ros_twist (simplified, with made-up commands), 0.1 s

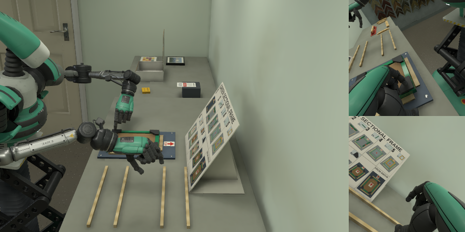R 573 -332 163, 46 4 -89, 88 8 46, 36, tips 15 12 125, 15 81 125, 7 44 74, -10 40 66, -21 39 60. L 387 187 54, -26 -2 -97, -1 100 -1, 35, tips 15 -12 124, 15 -82 126, 6 -44 74, -10 -40 66, -21 -39 59. Base. Camera 638 -1286 760, 0 91 -41, 100 0 2

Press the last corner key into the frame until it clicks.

right_twist: {linear: {x: 0.000, y: 0.000, z: 0.000}, angular: {x: 0.00, y: 0.00, z: 0.00}}
right_gripper: {position: 0.036}
right_thumb: {thumb_x: 0.000, thumb_y: 0.000, thumb_z: 0.000}
right_index: {index_x: 0.000, index_y: 0.000, index_z: 0.000}
right_middle: {middle_x: 0.000, middle_y: 0.000, middle_z: 0.000}
right_ring: {ring_x: 0.000, ring_y: 0.000, ring_z: 0.000}
right_little: {little_x: 0.000, little_y: 0.000, little_z: 0.000}
left_twist: {linear: {x: 0.002, y: -0.001, z: 0.077}, angular: {x: 0.00, y: 0.00, z: 0.00}}
left_gripper: {position: 0.035}
left_thumb: {thumb_x: 0.000, thumb_y: 0.000, thumb_z: 0.000}
left_index: {index_x: 0.000, index_y: 0.000, index_z: 0.000}
left_middle: {middle_x: 0.000, middle_y: 0.000, middle_z: 0.000}
left_ring: {ring_x: 0.000, ring_y: 0.000, ring_z: 0.000}
left_little: {little_x: 0.000, little_y: 0.000, little_z: 0.000}
cmd_vel: {linear: {x: 0.000, y: 0.000}, angular: {z: 0.00}}
